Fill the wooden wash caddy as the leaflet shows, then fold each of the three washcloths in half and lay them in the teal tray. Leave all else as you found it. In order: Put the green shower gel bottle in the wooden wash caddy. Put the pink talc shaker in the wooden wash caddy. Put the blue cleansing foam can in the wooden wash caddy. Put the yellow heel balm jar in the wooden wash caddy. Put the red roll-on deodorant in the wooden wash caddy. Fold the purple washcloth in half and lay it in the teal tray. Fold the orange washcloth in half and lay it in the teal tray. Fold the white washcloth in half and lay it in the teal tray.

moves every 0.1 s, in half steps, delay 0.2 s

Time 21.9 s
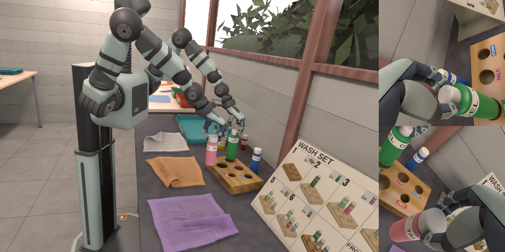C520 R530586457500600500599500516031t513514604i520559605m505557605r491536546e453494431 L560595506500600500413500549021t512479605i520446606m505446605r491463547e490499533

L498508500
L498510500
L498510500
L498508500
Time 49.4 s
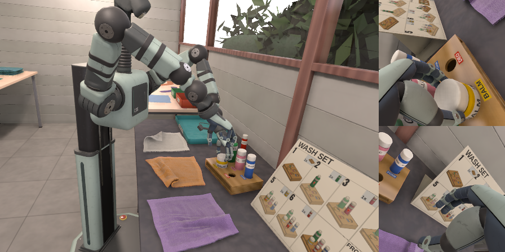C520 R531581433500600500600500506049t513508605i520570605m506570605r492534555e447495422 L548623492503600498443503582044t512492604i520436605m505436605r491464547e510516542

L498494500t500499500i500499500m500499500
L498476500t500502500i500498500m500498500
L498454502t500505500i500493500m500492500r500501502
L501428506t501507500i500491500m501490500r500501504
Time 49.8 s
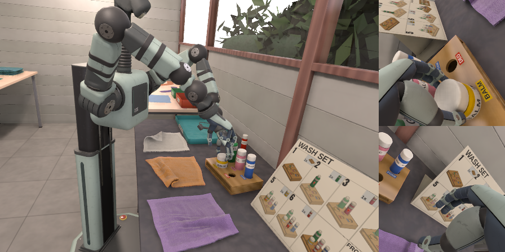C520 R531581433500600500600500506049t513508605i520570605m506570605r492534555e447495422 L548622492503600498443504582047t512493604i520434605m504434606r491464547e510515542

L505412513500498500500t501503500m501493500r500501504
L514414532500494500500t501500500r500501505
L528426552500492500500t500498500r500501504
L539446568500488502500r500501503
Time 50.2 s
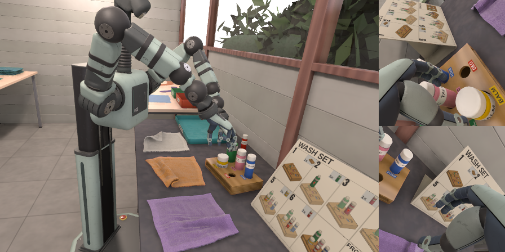C520 R531581433500600500600500506049t513508605i520570605m506570605r492534555e447495422 L549607493503600497442504582061t512499604i520425605m505425606r491465551e503506546

L546466579500486502500
L549482586500484502500r500500501
L549494588502484500500
L551504588502484500500
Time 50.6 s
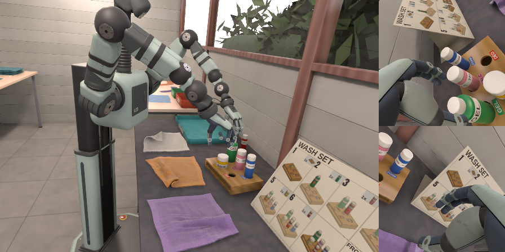C520 R531581433500600500600500506049t513508605i520570605m506570605r492534555e447495422 L558594509502600498435503575060t512497604i520424605m505425606r491466555e498500559

L551514586500486502500
L549522586500486502500
L549530584500484500500
L546536581500484500500
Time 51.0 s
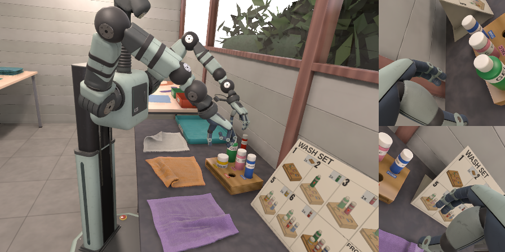C520 R531581433500600500600500506049t513508605i520570605m506570605r492534555e447495422 L568595526502600499427502569060t512497604i520424605m505425606r491466555e500503566

L546542579502486500500
L545544577502486500500
L545546575500486500500
L540544572500486500500
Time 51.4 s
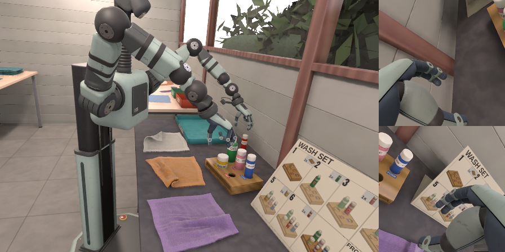C520 R531581433500600500600500506049t513508605i520570605m506570605r492534555e447495422 L578602544501600499420501560060t512497604i520424605m505425606r491466555e506511573

L534540563500488500500
L527530546500492500500
L516518530500494500500
L507508513
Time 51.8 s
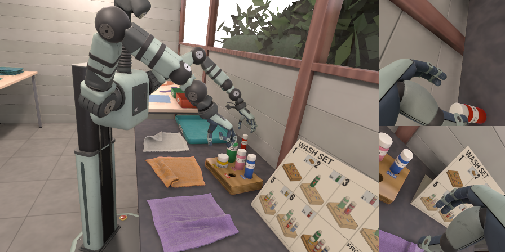C520 R531581433500600500600500506049t513508605i520570605m506570605r492534555e447495422 L588612560500600500414500552060t512497604i520424605m505425606r491466555e511521578

hold
hold
L498500500
L498502500t500498500i500502500m500502500
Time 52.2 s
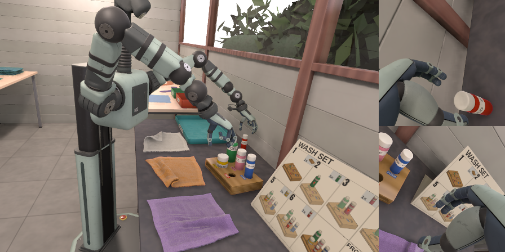C520 R531581433500600500600500506049t513508605i520570605m506570605r492534555e447495422 L590614563500600500413500549060t512497604i520424605m505425606r491466555e513524580

L496512501t500495500i500505500m500505500
L494524501t500495500
L496534501t500495500i500505500m500505500
L498540500t500495500i500505500m500505500
L498534500t500495500i500505500m500505500
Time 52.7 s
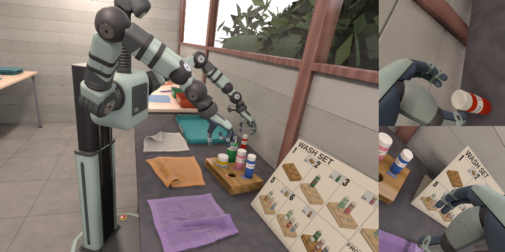C520 R531581433500600500600500506049t513508605i520570605m506570605r492534555e447495422 L590617564500600500413500549053t513494604i520428605m505428606r491466555e513526580

L498522500t500495500i500505500m500506500
Lt500496500i500505500m500506500
Lt500496500i500505500m500506500
Lt500496500i500505500m500506500
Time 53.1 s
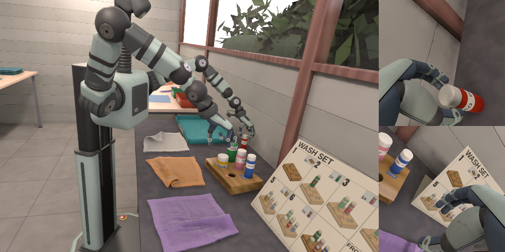C520 R531581433500600500600500506049t513508605i520570605m506570605r492534555e447495422 L590624564500600500413500549041t513488604i520434605m505435606r491466555e515530580

L498502500t500496500i500505500m500506500
Lt500496500i500505500m500506500
Lt500496500i500505500m500506500
Lt500498500i500506500
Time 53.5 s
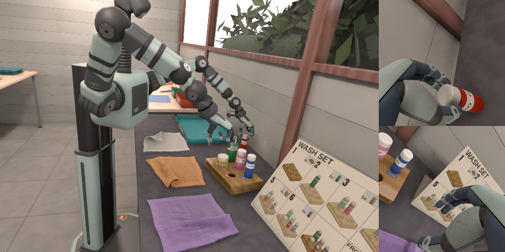C520 R531581433500600500600500506049t513508605i520570605m506570605r492534555e447495422 L590624564500600500413500549029t513483604i520441605m505442606r491466555e516530580

Lt500499500i500502500m500502499
Lt500490498i499503499m500505498r500500499
Lt501482495i498506497m500508496r500500497
L498498498t502476493i498510497m500510495
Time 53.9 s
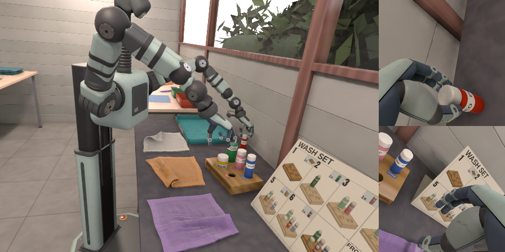C520 R531581433500600500600500506049t513508605i520570605m506570605r492534555e447495422 L590624564500600500413500549025t513483605i521445606m505446606r491466555e516530580

L499480492500502500500t502478494m500511495r500500498
L499460482500506500500i499511497r500500498
L499450453500514500500r500500498
L502452424500522500500t502478493r500500498
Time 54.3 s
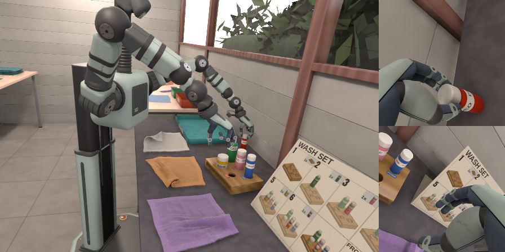C520 R531581433500600500600500506049t513508605i520570605m506570605r492534555e447495422 L590622563500600500413500550022t513480604i520445605m505446605r491466552e515529579

L503454410500526500500
L503454408500526500500r500499498
L503456408500528500500
L501456408500528500500
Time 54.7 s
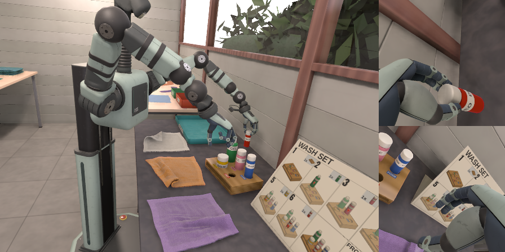C520 R531581433500600500600500506049t513508605i520570605m506570605r492534555e447495422 L591612549500600500421500562022t513480604i521445605m506446605r491466550e515524573

L495456409500528500500r500499498
L489454409500528500500
L481454412500528498500
L475454413500528498500
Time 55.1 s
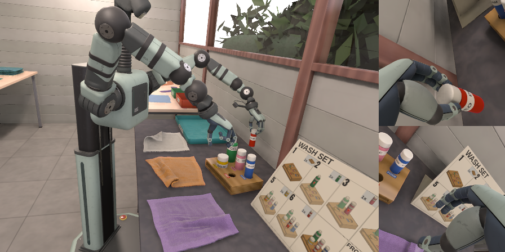C520 R531581433500600500600500506049t513508605i520570605m506570605r492534555e447495422 L591601527500600500438500579022t513480604i521445605m506446605r491464548e515522562

L468456417500526500500
L462456418500526500500
L454456421500528500500
L447456425500528500500
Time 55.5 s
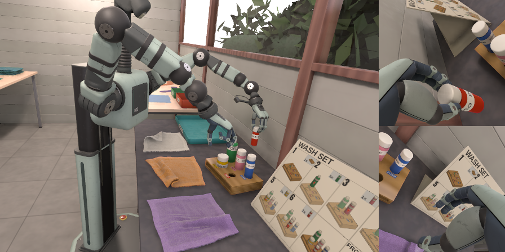C520 R531581433500600500600500506049t513508605i520570605m506570605r492534555e447495422 L585591507500600500456500590022t513480604i521445605m506446605r491464547e513519554

L441458428498526500500
L438462428498526500500
L436474429500528500500
L434492429500528500500
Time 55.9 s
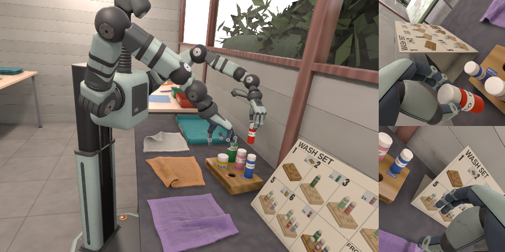C520 R531581433500600500600500506049t513508605i520570605m506570605r492534555e447495422 L576582492500600500473500596022t513480604i521445605m506446605r491464547e511515549

L439524434500524502500
L449554445500520500500
L467582464500514500500
L480594481500508500500
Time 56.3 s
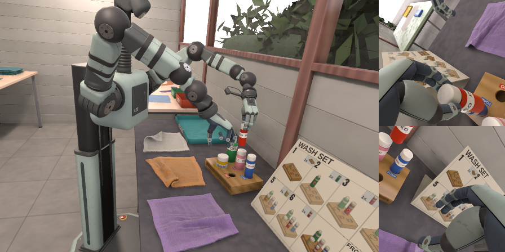C520 R531581433500600500600500506049t513508605i520570605m506570605r492534555e447495422 L561582475500600500494500600022t513480604i521445605m506446605r491464547e508514539

L491592494
L496582499e523542494
L498562500498500500500e518534499
L498542502e511524496
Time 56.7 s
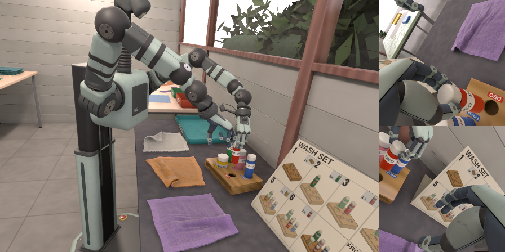C520 R531581433500600500600500506049t513508605i520570605m506570605r492534555e447495422 L557602471500600500499500600022t513480604i521445605m506446605r491464547e512523535

L498520502e506512497
hold
hold
hold
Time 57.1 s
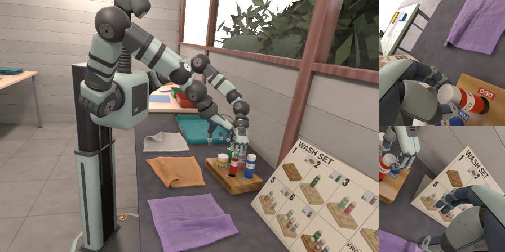C520 R531581433500600500600500506049t513508605i520570605m506570605r492534555e447495422 L557609471500600500500500600022t513480604i521445605m506446605r491464547e514526535

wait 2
L496504503
L494508503
L496512503
L498512502
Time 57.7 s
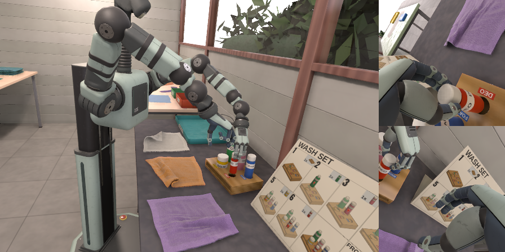C520 R531581433500600500600500506049t513508605i520570605m506570605r492534555e447495422 L557609471500600500499500600022t513480604i521445605m506446605r491464547e514526535

L498510502
L498510500
L496512501
L498512500
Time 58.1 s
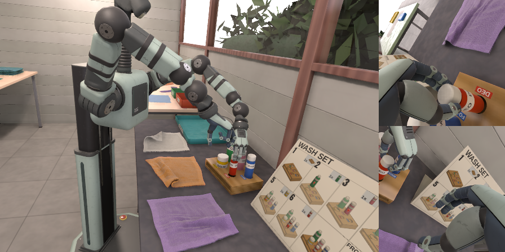C520 R531581433500600500600500506049t513508605i520570605m506570605r492534555e447495422 L557612472500600500500500600022t513480604i521445605m506446605r491464547e514527535

L498512502
L498512502
L498512500
L498510500
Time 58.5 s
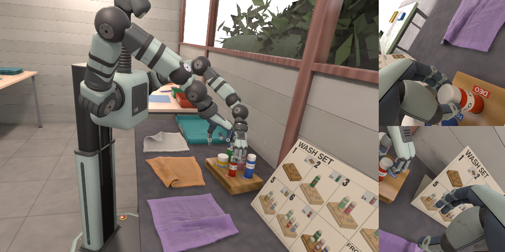C520 R531581433500600500600500506049t513508605i520570605m506570605r492534555e447495422 L557614472500600500500500600022t513480604i521445605m506446605r491464547e514528534

L498510502
L498512502
L498512500
L498510500
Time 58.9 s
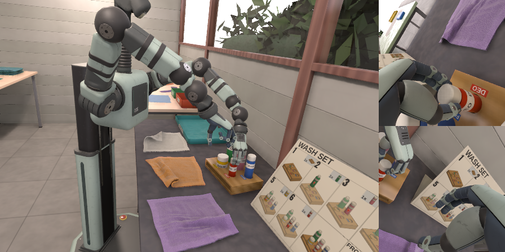C520 R531581433500600500600500506049t513508605i520570605m506570605r492534555e447495422 L557617472500600500500500600022t513480604i521445605m506446605r491464547e515530534

L498510500
L498510502t503478493m499511496
L500512502
L500512500
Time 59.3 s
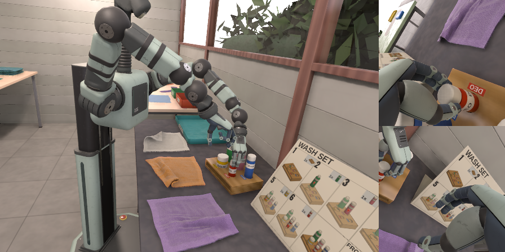C520 R531581433500600500600500506049t513508605i520570605m506570605r492534555e447495422 L557619472500600500500500600022t513480604i521445605m506446605r491464547e516532534

L498512500
L498500502
L498500502
L498502500
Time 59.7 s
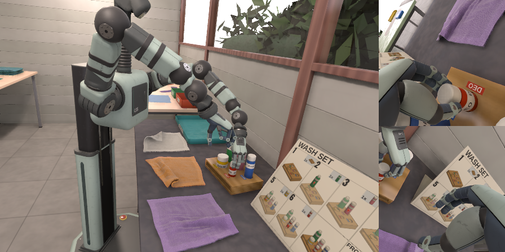C520 R531581433500600500600500506049t513508605i520570605m506570605r492534555e447495422 L557620471500600499500501600022t514480604i521445605m505447606r491464547e516533533

hold
hold
hold
R506514499499500506500 L498500500t501485496i498508497m500507497
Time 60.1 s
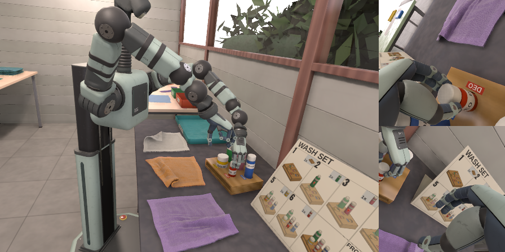C520 R531581433500600500600500506049t513508605i520570605m506570605r492534555e447495422 L557620472500600500500500600022t514480604i521445605m505447606r491464547e516532533

R512526500500500510500 Lt500495499i500502499m500502499
R518536499499500515500 L498498500t500501500i500499500m500499500
R522538498499500516500
R516532499499502515500 L498496502i500499500
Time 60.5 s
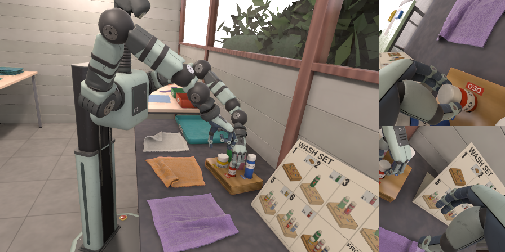C520 R533585433495600500600505506049t513508605i520570605m506570605r492534555e453497424 L557620472500600500500500600024t514481604i521444605m505446606r491464547e516532533

R510522500500502508500 L498494502t500501500i500499500m500499500
R504512499499500504500 L498474500t500503500i500497500m500497500
L496454501502498500500t500506500i500494500m500490499r500501503
R496500501500500500500 L491444506502488500500t499506500i499492500m500489499r500501504
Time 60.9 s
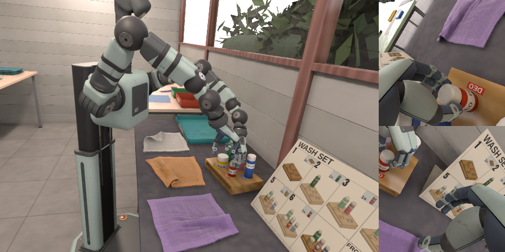C520 R536591432485599499599515506049t513508605i520570605m506570605r492534555e459500426 L557619472500600500500500600027t514483605i521442605m505444606r491464547e515530534

L486446511502478502500t499503500m500493500r500501504
L485460515502470502500t499500500m500497500r500501505
L483478517503466504500r500501504
L483486517503464504500r500501503
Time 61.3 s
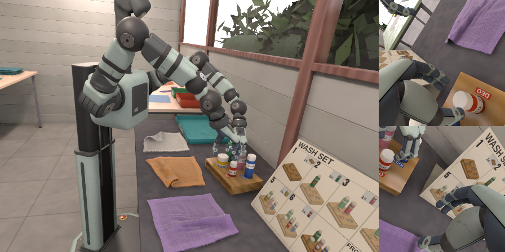C520 R536591432485599499599515506049t513508605i520570605m506570605r492534555e459500426 L556608473500600501491499600041t513488605i520435605m505434605r491465551e511521535

L483488516504464501500
L481488516504466501500r500500501
L481488516503466504500
L483488517503464504500
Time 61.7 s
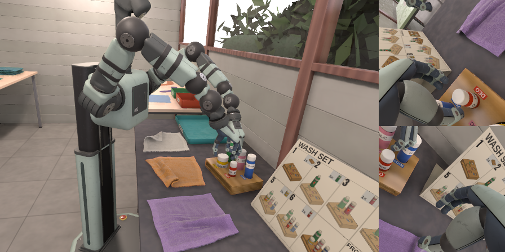C520 R536591432485599499599515506049t513508605i520570605m506570605r492534555e459500426 L552604476497600502465497594041t513488605i520434605m505434605r491467555e505512536

L483488517504466501500
L483488516504466501500
L483488516503464504500
L483488516503464504500
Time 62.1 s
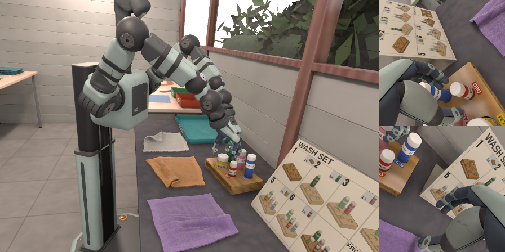C520 R536591432485599499599515506049t513508605i520570605m506570605r492534555e459500426 L549601480494600503442494581041t513488605i520434605m505434605r491466555e498505535

L483488517504466501500
L483488517504466501500
L483488516503466504500
L483488517503464504500
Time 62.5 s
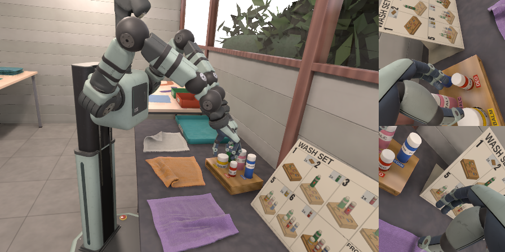C520 R536591432485599499599515506049t513508605i520570605m506570605r492534555e459500426 L545598483491600504423491563041t513488605i520434605m505434605r491466555e492500534

L483488517504464501500
L483488517504466501500e480488500
L483486516502466502500e492492510
L483488516503468504500
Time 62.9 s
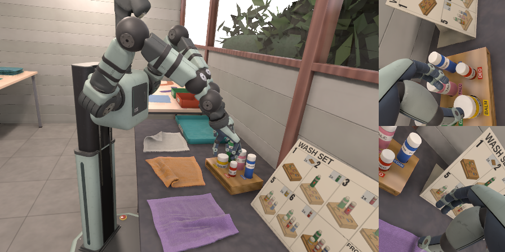C520 R536591432485599499599515506049t513508605i520570605m506570605r492534555e459500426 L542595486489599503409488540041t513488605i520434605m505434605r491466555e485497532

L485490515503472504500
L488492510502478502500
L491496508502486500500e500498502
L497498505502494500500
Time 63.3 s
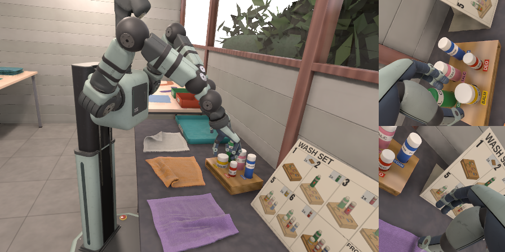C520 R536591432485599499599515506049t513508605i520570605m506570605r492534555e459500426 L538592489486599502402486517041t513488605i520434605m505434605r491466555e482495532

hold
L498502500
hold
hold
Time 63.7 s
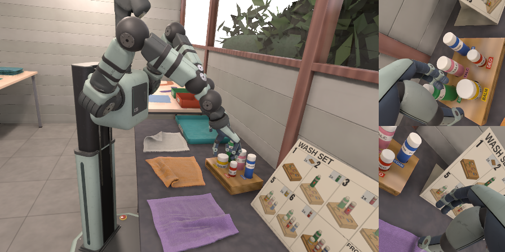C520 R536591432485599499599515506049t513508605i520570605m506570605r492534555e459500426 L538591490486599502402485510041t513488605i520434605m505434605r491466555e482495533

hold
Li500499500
Lt500505501i500493501m500497501r500501504
Lt500513501i499487501m499489501r500499521
Lt500519499i498482499m499482500r498477542
Lt500517498i498484498m498481499r498454541
